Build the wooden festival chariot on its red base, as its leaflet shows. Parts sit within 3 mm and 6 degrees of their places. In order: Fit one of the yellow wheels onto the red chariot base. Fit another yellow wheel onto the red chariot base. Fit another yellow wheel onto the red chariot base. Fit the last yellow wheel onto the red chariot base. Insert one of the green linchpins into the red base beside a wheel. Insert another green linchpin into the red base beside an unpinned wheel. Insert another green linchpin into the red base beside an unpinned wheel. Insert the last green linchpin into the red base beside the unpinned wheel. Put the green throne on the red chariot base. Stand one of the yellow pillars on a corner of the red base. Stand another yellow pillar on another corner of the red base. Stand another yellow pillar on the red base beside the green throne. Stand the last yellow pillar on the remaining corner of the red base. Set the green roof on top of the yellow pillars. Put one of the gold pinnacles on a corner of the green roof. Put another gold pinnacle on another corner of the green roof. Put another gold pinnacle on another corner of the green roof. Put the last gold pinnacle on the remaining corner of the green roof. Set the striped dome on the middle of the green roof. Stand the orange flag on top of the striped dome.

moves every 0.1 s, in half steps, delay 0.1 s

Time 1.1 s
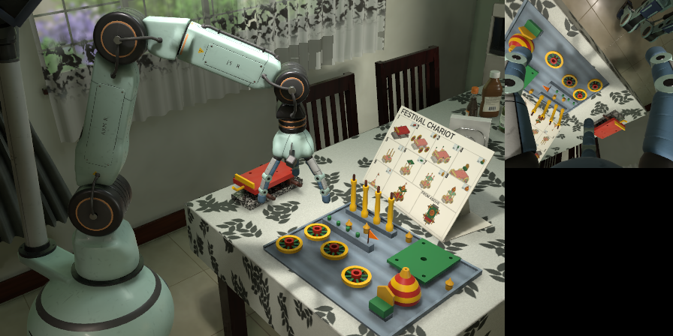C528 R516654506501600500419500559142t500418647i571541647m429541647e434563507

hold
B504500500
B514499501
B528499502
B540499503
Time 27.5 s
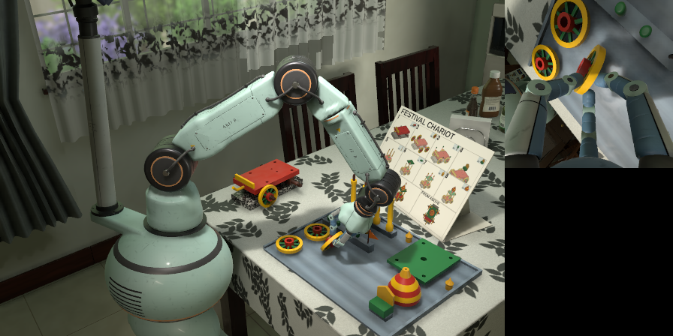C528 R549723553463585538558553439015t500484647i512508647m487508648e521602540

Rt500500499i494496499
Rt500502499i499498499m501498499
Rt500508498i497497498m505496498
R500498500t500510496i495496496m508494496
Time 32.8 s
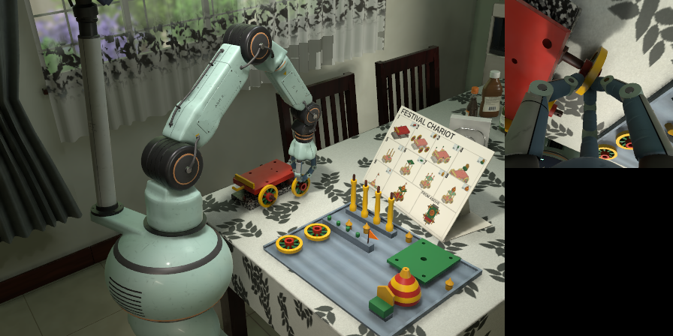C528 R529721639493599510563512423007t500485647i507506646m493506646e492593594

R495500507i496496497m504496497
R497500503
hold
hold
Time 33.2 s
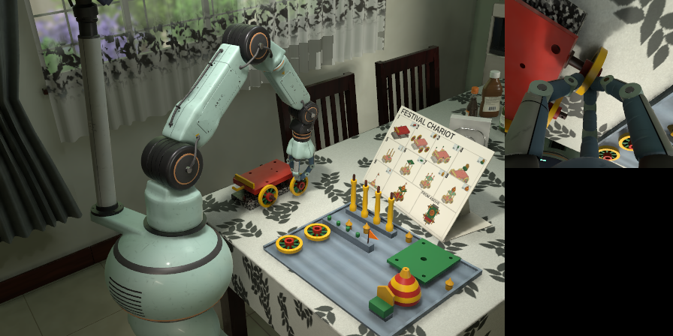C528 R528721641493599510563512423007t500485647i507506645m493506645e492594595

hold
Rt500506497i498496498m502497498
Rt500501498i504500500m496500500
Rt500495499i510504501m490504501
Rt500494499i512504501m488504501
Rt500494500i512504502m488504502
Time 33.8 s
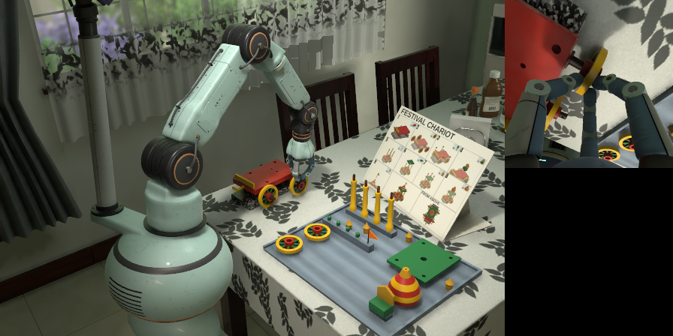C528 R528721641493599510563512423019t500481646i514509646m486509646e492593595

Rt500497500i506502501m494502501
Ri502501500m498501500
hold
R502498501503500503500
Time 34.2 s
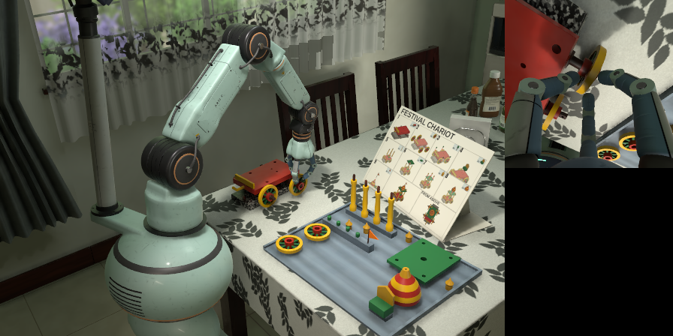C528 R528721641493599510563512423028t500478646i519511646m480511646e492593595

R504498500508500508500
R506498500514500512500
R506496500521500517500
R502496505519500517500
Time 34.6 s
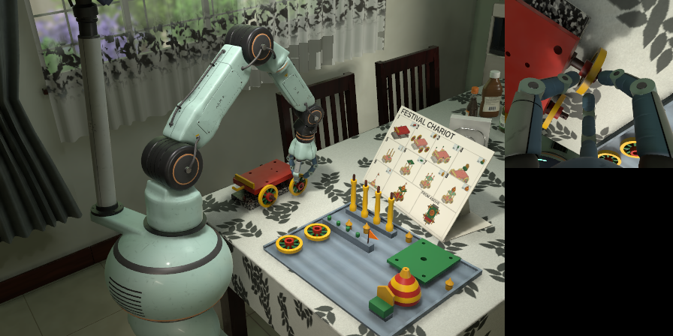C528 R529720641484597520561525425028t500478646i519511646m481511646e495594592

R495498511511500511500
R489500515506500507500
R484500517505500504500
R488500514
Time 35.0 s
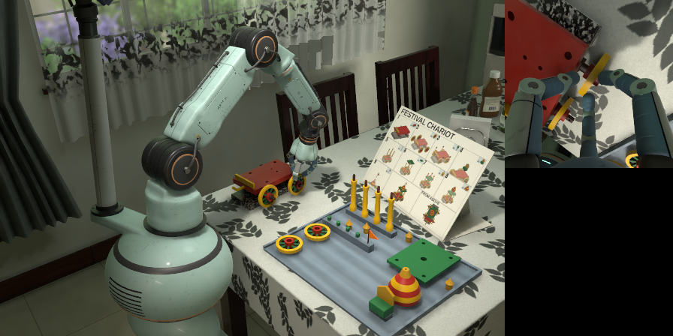C528 R526720644478594525560533427028t500478646i519511646m481511646e496595592

R492500510502500501500
R495500507
hold
hold
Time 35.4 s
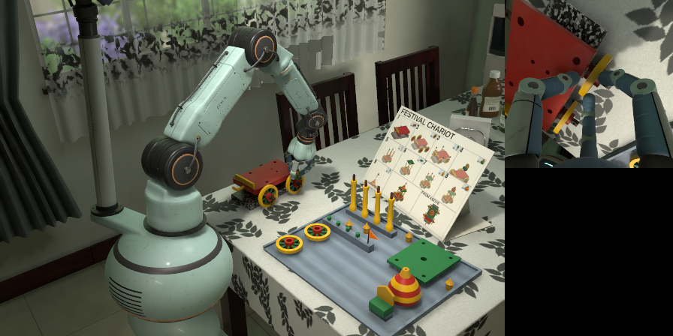C528 R525720646478594526560534427029t500478646i519511646m481512646e496595593

R500498500t500498500i502501500m499500500
R503488497497500497500t500494500i506503500m494503500
R506476490493500495500
R512470472490500494500i504502500m496502500
R516470451489502491500
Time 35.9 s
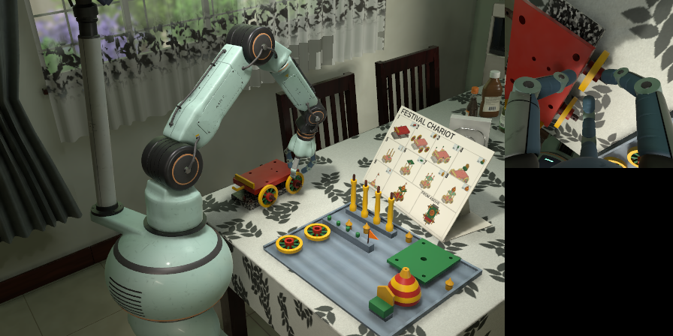C528 R527715643481596522561529426040t500472646i524514646m476514646e494592591

R522480421490502492500
R523494399493504495500
R522502396493504497500
R517504412494502498500
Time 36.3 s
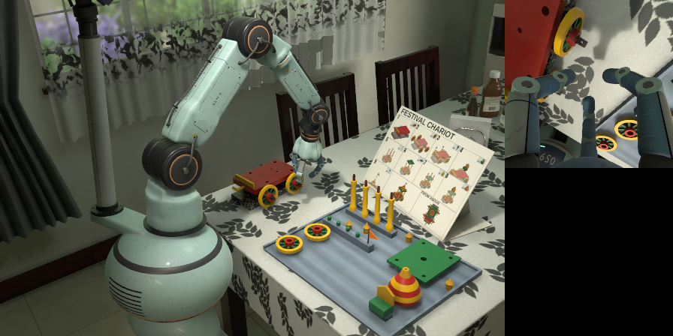C528 R532713623486598517560522423041t500472646i525514646m475514646e494586582

R514504434494502498500i499500500
R511504448
R511506442496502498500
R513508432495504496500
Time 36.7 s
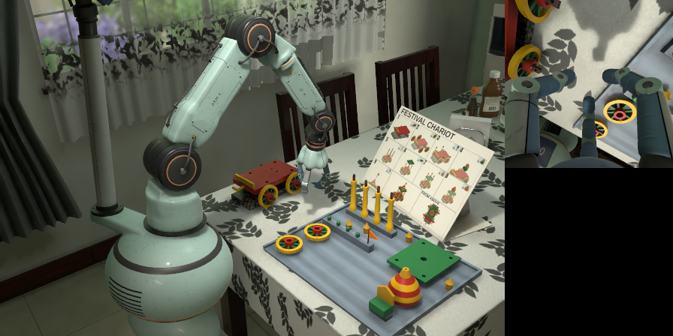C528 R535714609488598515559519421040t500472646i524514646m475514646e495584577

R513508438
R512506446496502498500
R513508443494502498500
R516510431495502496500
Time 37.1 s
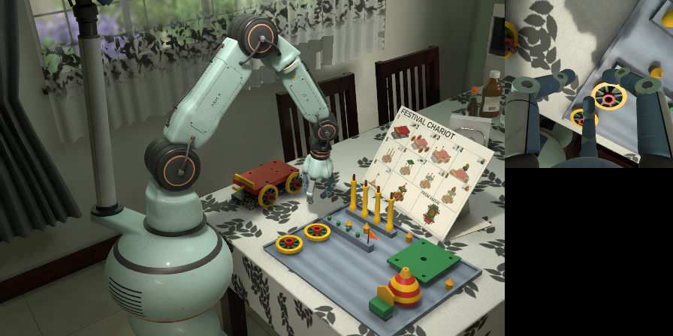C528 R538716595490599512557516420040t500472646i524514646m475514646e497583572

R517516414495504496500
R519522402495504496500
R517528412495504496500
R514530430494502498500
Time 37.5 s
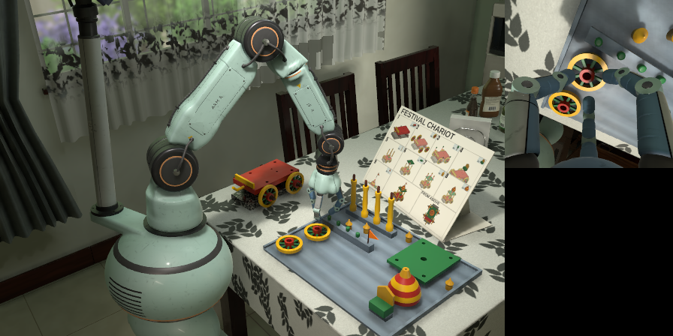C528 R542720576494599510556512418040t500472646i524514646m475514646e502584564

R509532458
R504528484
R499516497
hold
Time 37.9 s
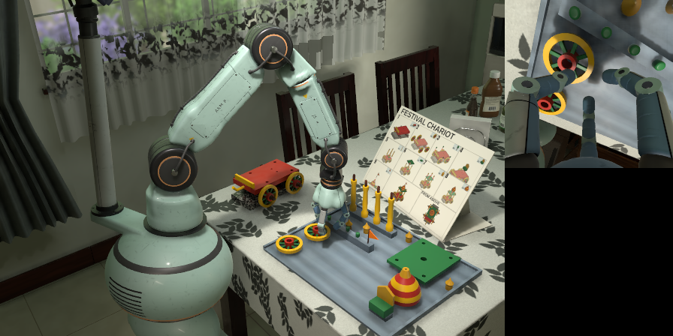C528 R543726570494599508555510417040t500472646i524514646m475514646e506587562

R500502500
hold
Rt500487500i491494500m509495500
Rt500470501
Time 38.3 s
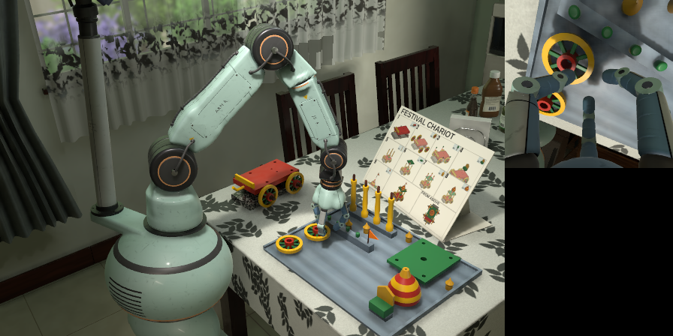C528 R543726570494599508555510417040t500470646i523514647m477514646e506588562

Rt500469501i492495500
Rt500475500
Rt500483499m502499500
Rt500488499
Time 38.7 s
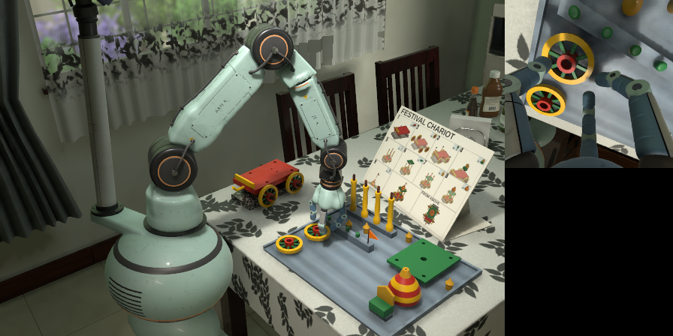C528 R543726570494599508555510417050t500436647i515509647m484509646e506588562

hold
Rt500496500
hold
hold
R500512500501502498500
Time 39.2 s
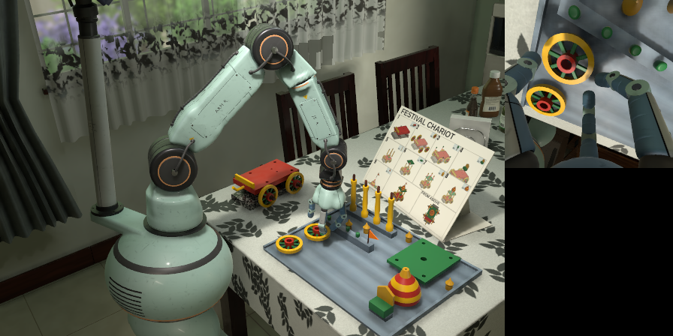C528 R543726570494599508555510417055t500428647i515509647m485509646e506588562

R500524500
R497534501
R499536502
R498530504
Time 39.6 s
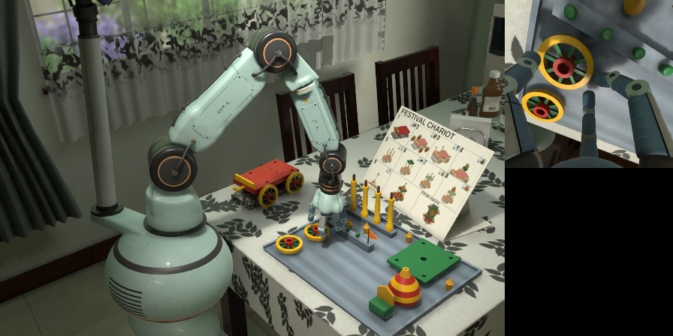C528 R543732570495600508555510417055t500428647i515509647m485509646e510592563

R495518507
R495510507t500498500
R496508505t500499500
Rt500501500
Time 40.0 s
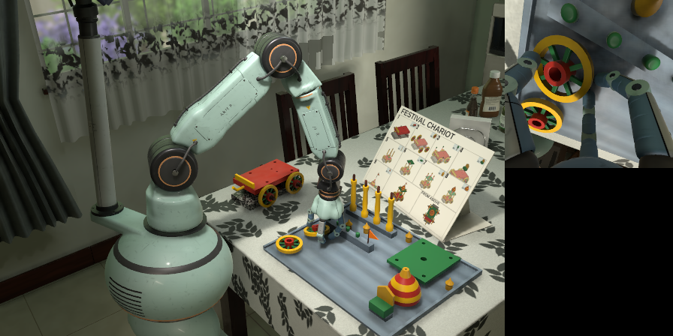C528 R542736572495600508555510417056t500427647i515509647m485509646e511594565

Rt500501500
Rt500498499
Rt500493499
Rt500503500i502501500m498501500
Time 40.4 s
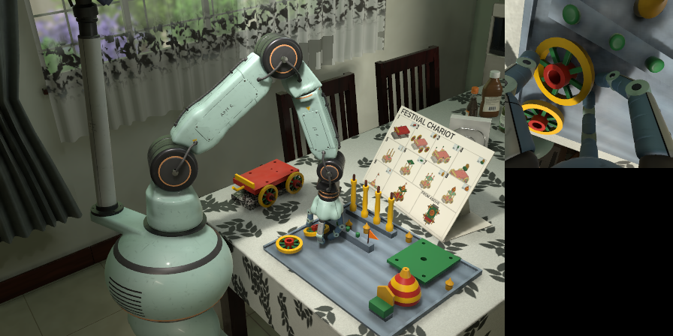C528 R542736572495600509555510417057t500425646i515509647m485509646e511594565

R499500502503500503500t500524500
R498500504510500508500t500524501
R497498501525500517500t500520500
R498496499540500528500t500513500
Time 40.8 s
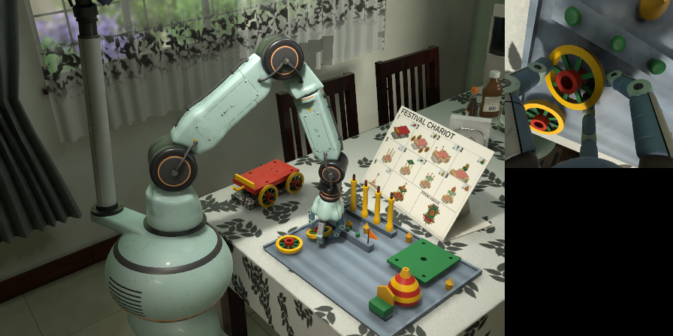C528 R541736572488598517554521418045t500447647i517509647m483510646e514596561

R503494497548502531500t500512500
R507492494548502531500t500512500
R508484492531500519500t500512500
R505478493514500508500t500513500
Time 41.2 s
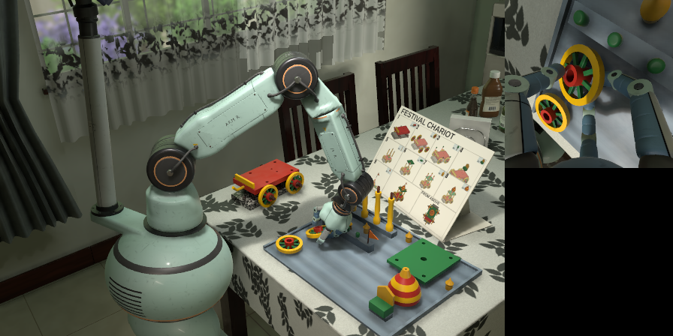C528 R542733572470584545546554430036t500461647i517510647m483510646e521604550

R498472504504500502500t500513500
R494470510498500499500t500513500
R490472513496500498500t500505500i499499500m502499500
R489474515496500498500t500503499i494497498m506497498
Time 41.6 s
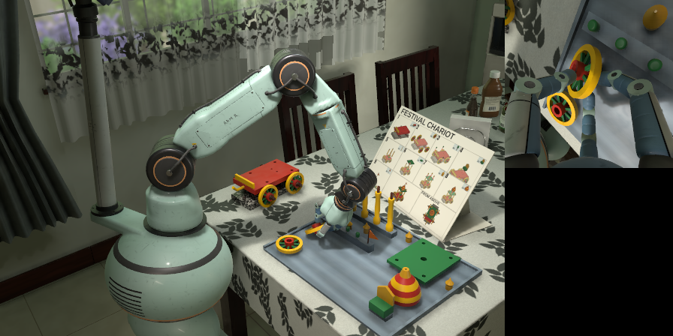C528 R541727574470584545546554430026t500476647i517510647m483510646e518599551

R489478515t500505500i500501500m500500501
R492482514498500499500t500505499i497499499m502499499
R495490507t500507497i495497497m505497497
Rt500501500i502501501m498501500
